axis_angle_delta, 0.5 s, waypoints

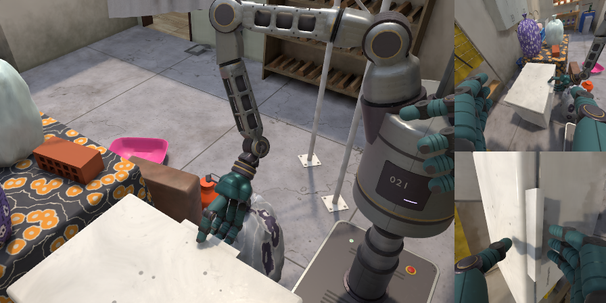R 537 -475 -24, 78 1 -62, -62 0 -78, 92, tips 0 -61 232, 37 58 234, 0 58 234, -37 58 234. L 497 14 600, 42 -78 -45, -91 -36 -22, 202, tips 0 120 232, 37 -117 234, 0 -117 234, -37 -117 234. Camera 1149 48 1010, -62 -46 -63, -59 81 0

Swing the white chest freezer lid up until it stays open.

right position: 1.9 -0.1 2.5; rotation: -0.43 0.90 -0.04 0.7; gripper: 9.1; thumb: 0.0 0.0 0.0; index: 0.0 0.0 0.0; middle: 0.0 0.0 0.0; ring: 0.0 0.0 0.0
left position: -0.1 0.0 0.0; rotation: -0.69 -0.68 -0.24 0.1
